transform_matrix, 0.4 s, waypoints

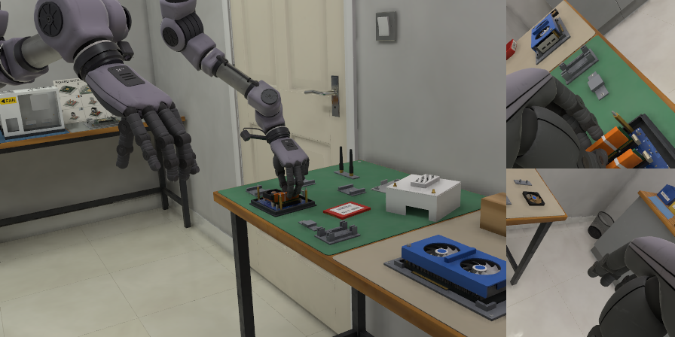R 400 -300 303, 0 0 -100, 100 0 0, 96, tips 15 -12 123, 26 105 124, 5 106 125, -16 106 122, -40 102 103. L 244 342 49, 3 -2 -100, -86 51 -4, 8, tips 17 -37 123, 22 -61 126, 5 -59 125, -12 -42 57, -28 -40 51. Base. Camera 893 -809 475, -53 81 -26, 84 53 -7
right matrix: -0.001 1.000 0.000 0.400 1.000 0.001 0.001 -0.300 0.001 0.000 -1.000 0.303; gripper: 0.096; thumb: 0.015 -0.012 0.123; index: 0.026 0.105 0.124; middle: 0.005 0.106 0.125; ring: -0.016 0.106 0.122; little: -0.040 0.102 0.103
left matrix: -0.507 -0.862 0.030 0.244 -0.862 0.506 -0.023 0.342 0.005 -0.038 -0.999 0.049; gripper: 0.008; thumb: 0.017 -0.037 0.123; index: 0.022 -0.061 0.126; middle: 0.005 -0.059 0.125; ring: -0.012 -0.042 0.057; little: -0.028 -0.040 0.051
base: 0.000 0.000 0.000

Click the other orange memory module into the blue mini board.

right matrix: -0.001 1.000 0.001 0.400 1.000 0.001 0.001 -0.300 0.001 0.001 -1.000 0.303
left matrix: -0.463 -0.886 0.003 0.245 -0.886 0.463 -0.003 0.342 0.001 -0.004 -1.000 0.050; gripper: 0.010; thumb: 0.016 -0.035 0.124; index: 0.022 -0.060 0.126; middle: 0.005 -0.060 0.125; ring: -0.012 -0.041 0.065; little: -0.027 -0.038 0.058
